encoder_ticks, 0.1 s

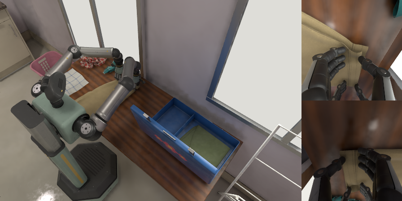R joints 112 3 -128 61 -64 39 -32, 656 -65 28, -2 6 -100, -100 -2 2, 31, tips 0 -25 145, 23 24 146, 0 24 146, -23 24 147. L joints 110 9 -121 65 -68 33 -31, 648 77 31, -1 -8 -100, 100 2 -1, 32, tips 0 26 145, 23 -24 146, 0 -24 146, -23 -24 147. Torso joints 548. Base. Camera -211 -920 1452, 47 37 -80, 62 -78 0
3319,2082,587,2738,1318,2496,1687,31,0,-25,145,23,24,146,0,24,146,-23,24,147,3305,2146,669,2789,1270,2420,1692,32,0,26,145,23,-24,146,0,-24,146,-23,-24,147,548,0,0,2048

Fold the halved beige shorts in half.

3316,2081,587,2737,1320,2494,1688,32,0,-25,145,23,24,146,0,24,147,-23,24,147,3302,2144,669,2788,1272,2418,1694,32,0,26,145,23,-24,146,0,-24,146,-23,-24,147,548,0,0,2048
